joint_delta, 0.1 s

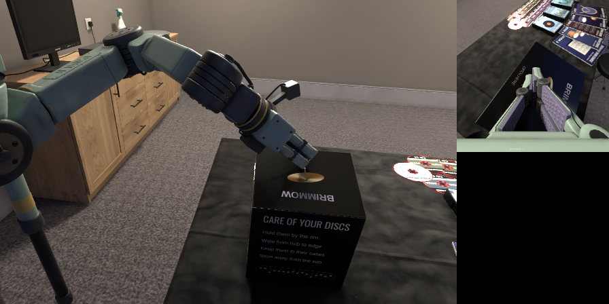R joints -76 104 78 126 121 84 -84, 757 156 252, 67 38 -64, 49 -87 0, 0. Torso joints 619. Camera 669 -347 531, -10 86 -49, 99 14 3

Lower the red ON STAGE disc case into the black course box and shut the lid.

R488484523506527485500500
